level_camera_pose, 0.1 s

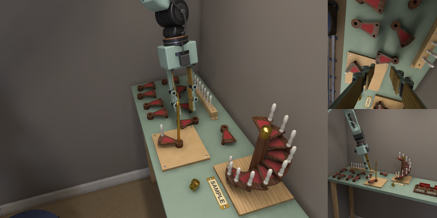R 47 547 684, 10 95 -29, 91 2 40, 49. Base. Camera 652, -4 63 78, 100 7 0
R512637421510595471591502540049 B500500500

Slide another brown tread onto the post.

R515643423514593467592500540089
